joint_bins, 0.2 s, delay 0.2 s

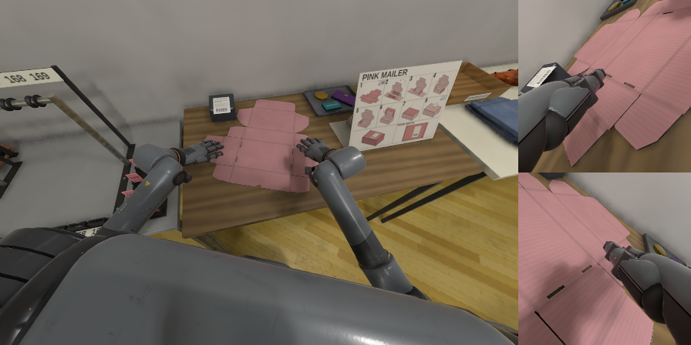R joints 5 21 -31 118 5 -70 25, 528 -101 823, 9 5 -99, 96 28 10, 28, tips 58 103 74, 33 143 97, 6 153 102, -22 144 97. L joints -23 38 -4 134 31 -59 7, 438 285 820, 9 -5 -99, -96 28 -10, 28, tips 58 -103 74, 33 -142 97, 6 -153 102, -22 -144 97. Torso joints 630. Base. Head 12 58. Camera 118 14 1370, 52 11 -85, 20 -98 0

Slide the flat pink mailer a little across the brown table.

129 142 130 123 159 153 99 75 128 128 128 128 128 128 128 128 128 128 128 128 150 139 122 103 167 142 90 76 128 128 128 128 128 128 128 128 128 128 128 128 128 128 128 128 128 128
